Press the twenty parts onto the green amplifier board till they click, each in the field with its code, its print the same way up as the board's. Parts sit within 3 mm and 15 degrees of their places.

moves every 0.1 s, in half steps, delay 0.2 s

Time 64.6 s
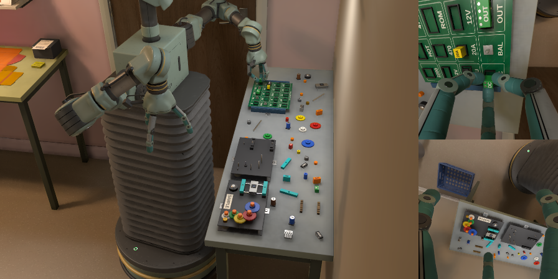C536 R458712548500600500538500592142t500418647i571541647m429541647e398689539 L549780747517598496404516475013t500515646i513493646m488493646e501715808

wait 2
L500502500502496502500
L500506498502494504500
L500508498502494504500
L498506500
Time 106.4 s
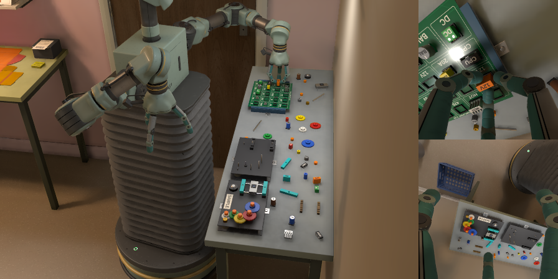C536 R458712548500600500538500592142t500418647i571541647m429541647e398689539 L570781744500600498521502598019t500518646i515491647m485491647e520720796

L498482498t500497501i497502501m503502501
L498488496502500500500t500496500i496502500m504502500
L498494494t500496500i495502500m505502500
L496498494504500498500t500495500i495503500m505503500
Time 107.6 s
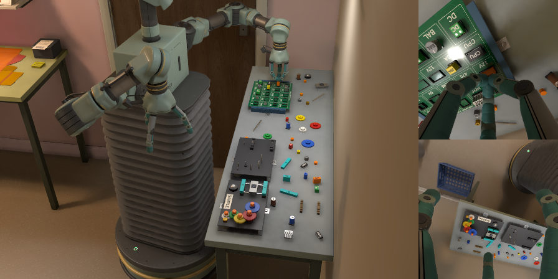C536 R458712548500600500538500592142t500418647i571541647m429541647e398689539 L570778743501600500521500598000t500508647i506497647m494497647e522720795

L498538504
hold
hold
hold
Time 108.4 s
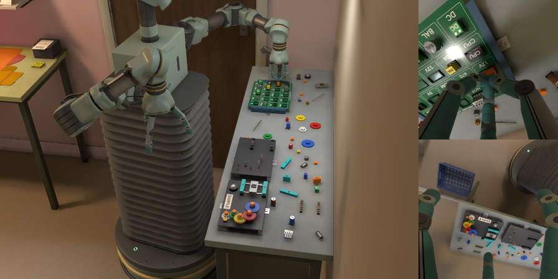C536 R457712548500600500538500592142t500418647i571541647m429541647e399689539 L570778743502600500520500598000t500508646i506498646m494498647e522720795

L523448523500500500500t500511500i511493500m489493500
L547460543t500511500i511493500m489493500
L572480563
L588494572
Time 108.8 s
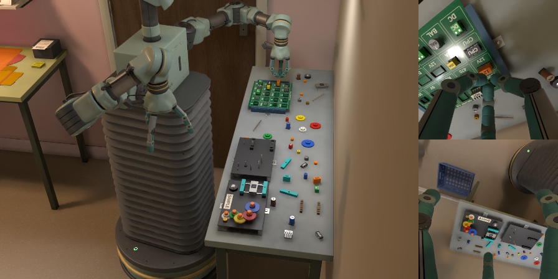C536 R458712548500600500538500592142t500418647i571541647m429541647e398689539 L573772746500600500521500598017t500517646i514492646m486492646e522718795

L592504574
L586508571
L574510563
L561514554
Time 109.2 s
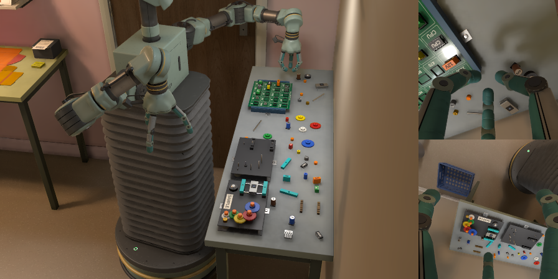C536 R458712548500600500538500592142t500418647i571541647m429541647e398689539 L586772756500600500521500598025t500520646i518490647m483490647e525718792

L540522537
L521528519
L506524506
L500512502
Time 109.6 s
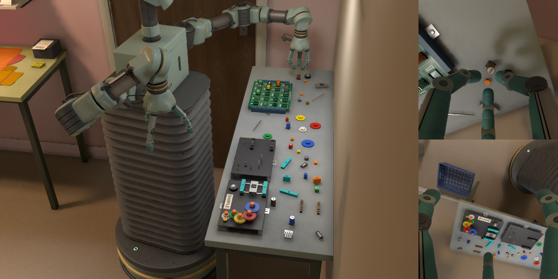C536 R458712548500600500538500592142t500418647i571541647m429541647e398689539 L596775764500600500521500598025t500520646i518490647m482490647e529719788

hold
hold
hold
hold
L498510500
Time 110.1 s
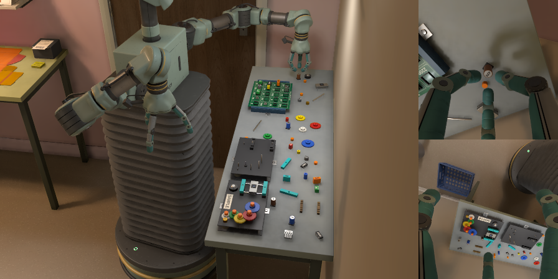C536 R458712548500600500538500592142t500418647i571541647m429541647e398689539 L596777764500600500521500598025t500520646i518490647m482490647e529720788

L498524500
L498534500
L498536500
L498530500
L498522498
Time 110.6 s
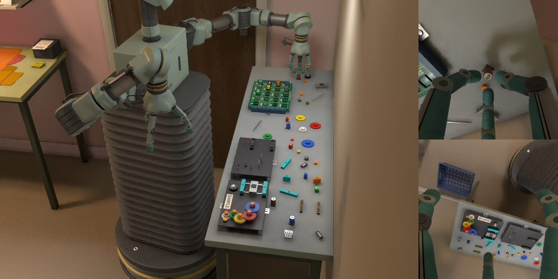C536 R458712548500600500538500592142t500418647i571541647m429541647e398689539 L596781764500600500521500598025t500520646i518490647m482490647e529722788

L498512500
hold
L498500500
Lt500496500i496502500m504502500
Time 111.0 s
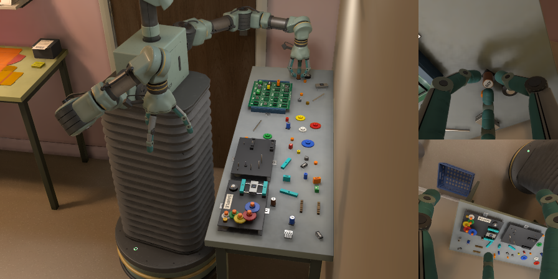C536 R458712548500600500538500592142t500418647i571541647m429541647e398689539 L596785764500600500521500598025t500520646i518490647m482490647e529723787

Lt500495500m505503500
Li496502500
Lt500495500i495503500m505503500
Lt500495500m505503500
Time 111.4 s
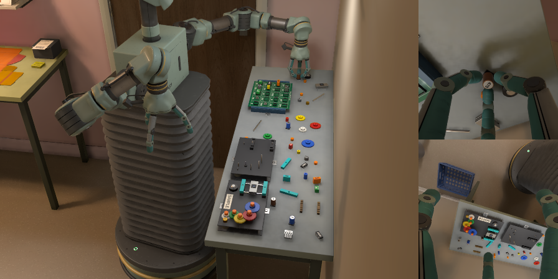C536 R458712548500600500538500592142t500418647i571541647m429541647e398689539 L596785764500600500521500598020t500517646i516491647m485491647e529723787

Lt500499500i498501500m501501500
Lt500497498i496503497m505503497
Lt500495497i492504495m508505495
L498496500i493504496
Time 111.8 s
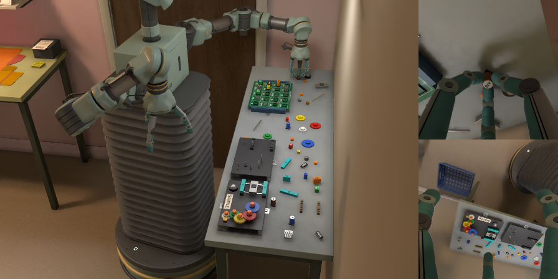C536 R458712548500600500538500592142t500418647i571541647m429541647e398689539 L596785764500600500521500598014t500514647i513492648m488493648e529723787

L498488500m507504496
L498478500
L498468502
L496462502
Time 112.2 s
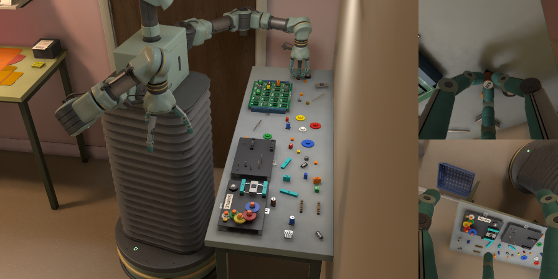C536 R458712548500600500538500592142t500418647i571541647m429541647e398689539 L596785764500600500521500598013t500514647i513493646m488493647e530723787

L496468500
hold
hold
hold
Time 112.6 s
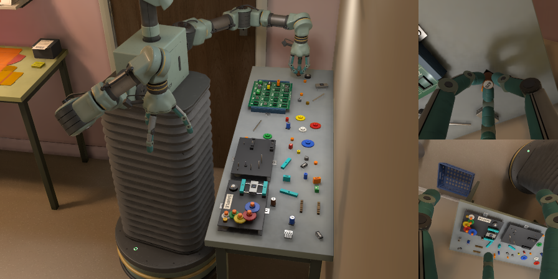C536 R458712548500600500538500592142t500418647i571541647m429541647e398689539 L596780764500600500521500598013t500514647i513493646m488493647e529721788

hold
L487484487500508500500
L472470472500516500500
L447464445500524500500
L429466423500530500500
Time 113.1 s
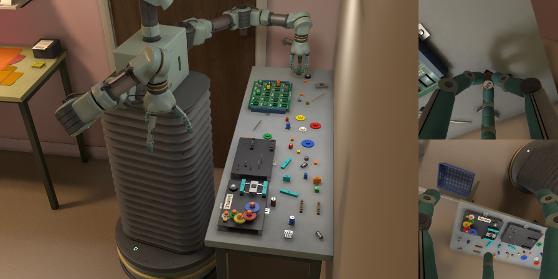C536 R458712548500600500538500592142t500418647i571541647m429541647e398689539 L596779764500600500521500598013t500514647i513493646m488493647e529721788

L414474405500534500500
L408478398500536498500
L406484398500538498500
L410490404500536500500
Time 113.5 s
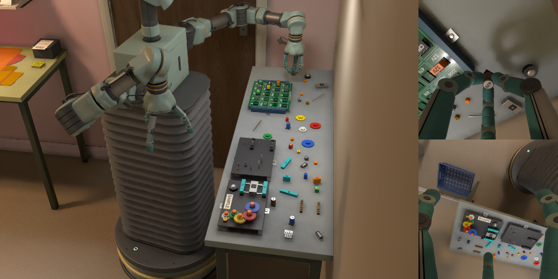C536 R458712548500600500538500592142t500418647i571541647m429541647e398689539 L586774753501600500536500593012t500514647i513493646m488493647e527719791

L425502419500532500500
L442516436500526500500
L464528462500518500500
L481534483500512500500
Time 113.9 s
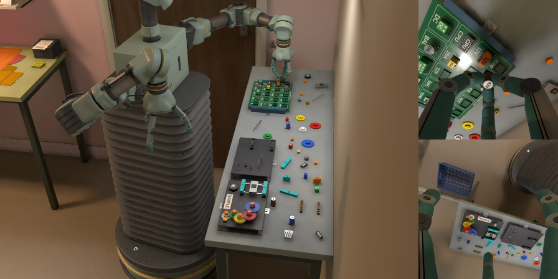C536 R458712548500600500538500592142t500418647i571541647m429541647e398689539 L572772737502600501554498584012t500514647i513493646m488493647e526719791

L492526496
hold
L498504502
hold
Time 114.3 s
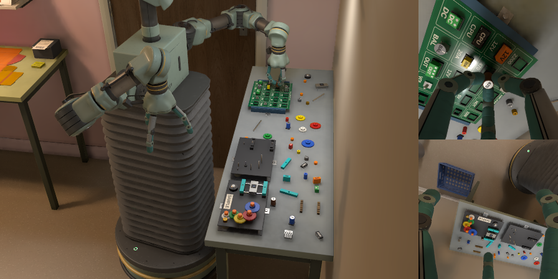C536 R458712548500600500538500592142t500418647i571541647m429541647e398689539 L568777732502600501561498579012t500514647i513493646m488493647e527721790

hold
hold
L498500502498500500500
L498504502
L498506502
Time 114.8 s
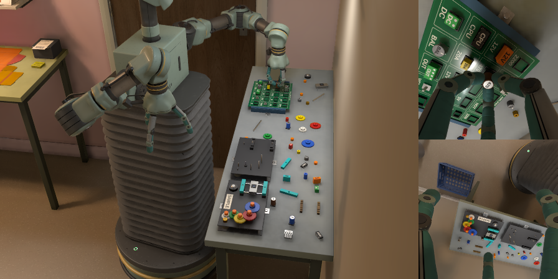C536 R458712548500600500538500592142t500418647i571541647m429541647e398689539 L568778732502600501562498579012t500514647i513493646m488493647e527722790

L500506502t500494497i495504497m506504497
L500504502
L498504502e502498498
L498502500e500494502
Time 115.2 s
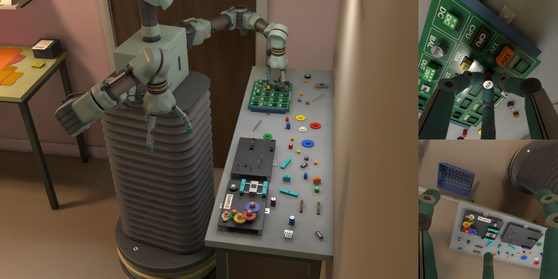C536 R458712548500600500538500592142t500418647i571541647m429541647e398689539 L568779732502600500562499579012t500514646i513493646m488493647e527722790

hold
hold
hold
hold
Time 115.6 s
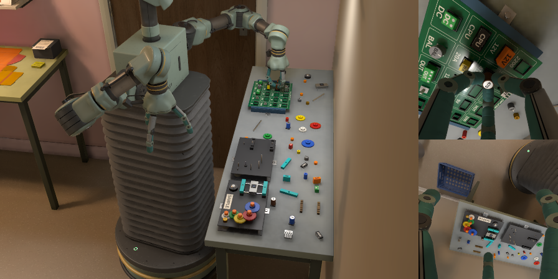C536 R458712548500600500538500592142t500418647i571541647m429541647e398689539 L568780732502600500562499579012t500514646i513493646m488493647e527721791

hold
Lt500496498i496503498m505503498
Lt500499499i498501499m502501499
Lt500501500i501500500m499500500
Lt500502500i502499500m498499500
Lt500503500i503498500m497498500
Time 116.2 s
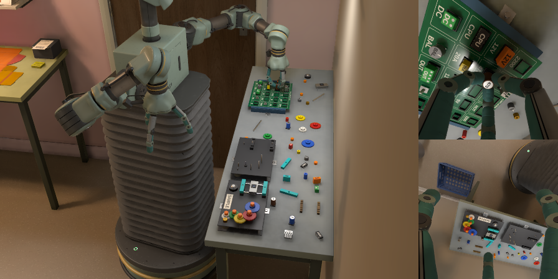C536 R458712548500600500538500592142t500418647i571541647m429541647e398689539 L568780732502600500562499579013t500515646i513493646m488493647e527721791

hold
Li501499500m497498500
hold
L498496500
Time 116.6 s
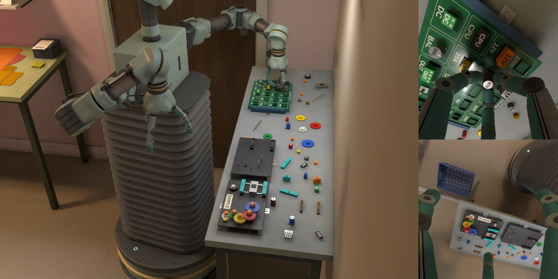C536 R458712548500600500538500592142t500418647i571541647m429541647e398689539 L568780732502600500562499579020t500518646i516491646m485491647e527721791

L498486500
L498478502m501501499
L498472502t500497499i496502498m505503498
L498472502t500497500i497501500m503502500
L498476500t500496500i496502500m504502500
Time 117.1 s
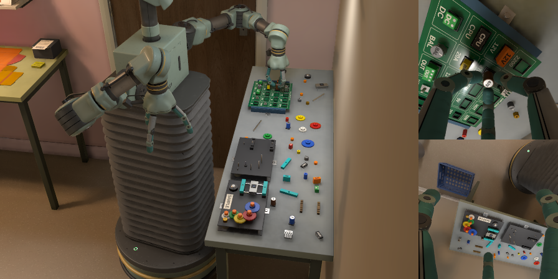C536 R458712548500600500538500592142t500418647i571541647m429541647e398689539 L568779732502600500562499579021t500518646i516491646m484491647e527721790

L500482500t500497501
L500488500500500502500t500496500i497502500m504502500
Lt500496500i496502500m504502500
Lt500495500i496502500m504502500
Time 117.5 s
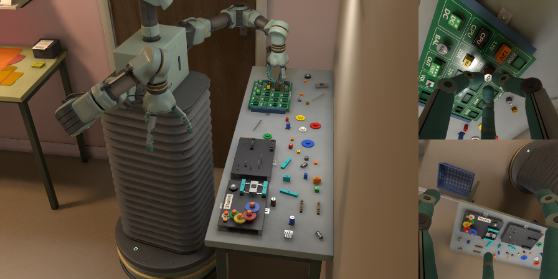C536 R458712548500600500538500592142t500418647i571541647m429541647e398689539 L568775732502600500562499579013t500514646i512493646m488493646e527720791

L498498502500502502500t500496500i496502500m504502500
L498500502t500496500i496503500m504502500
L498502502500500502500t500495500i496503500m504502500
L498506500i496503500m504503500
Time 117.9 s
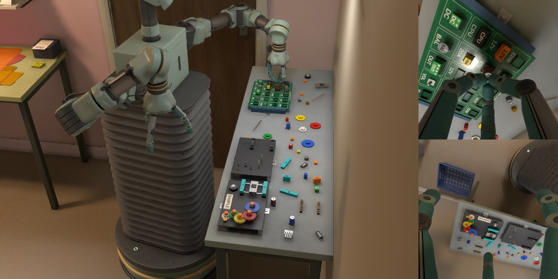C536 R458712548500600500538500592142t500418647i571541647m429541647e398689539 L568774732501600500562499579003t500509646i509495646m492495646e527719790

L498510500t500496498i495503497m505503497
L498514500t500495497i494504496m507504496
L498516502t500494497i493504496m507504496
L498520502i494504497
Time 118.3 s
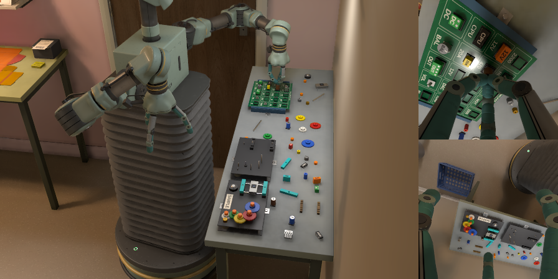C536 R458712548500600500538500592142t500418647i571541647m429541647e398689539 L568776732500600500562500579000t500507648i507496648m493496648e527720790

L498526502
L498530502t500493497i492504496m508505496
L498534502t500492496i491505495m509505495
hold
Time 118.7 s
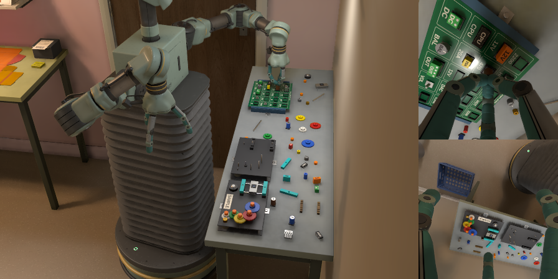C536 R458712548500600500538500592142t500418647i571541647m429541647e398689539 L568777732501600500562500579000t500507647i507496647m494496647e527720790

hold
Li491505496
hold
hold
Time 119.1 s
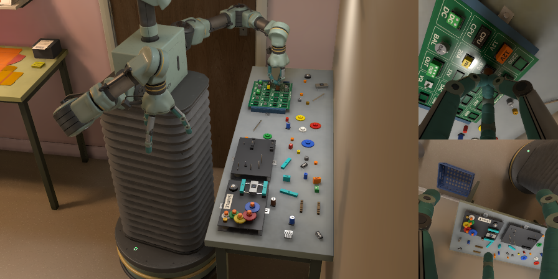C536 R457712548500600500538500592142t500418647i571541647m429541647e399689539 L568777732501600500561499579000t500507647i507497646m494496647e527721790

L498514504
L498492502500502504500
L500466500t500497498i496502497m504502497
L499444488t500507499i505497499m495497499
L499440452t500513500i511494500m489494500
L497456410t500512500m489494500
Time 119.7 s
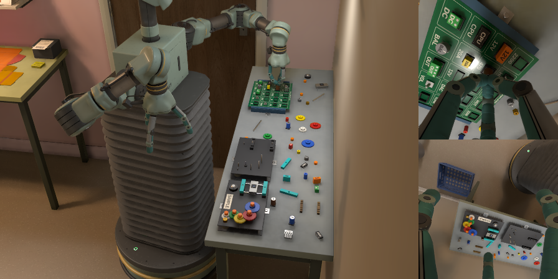C536 R459712548500600500538500592142t500418647i571541647m429541647e398689539 L568775732499600500562501578000t500507647i507496647m494496647e528719789

L502476374i508495501
L505488358t500503500
L505496352
L505498352
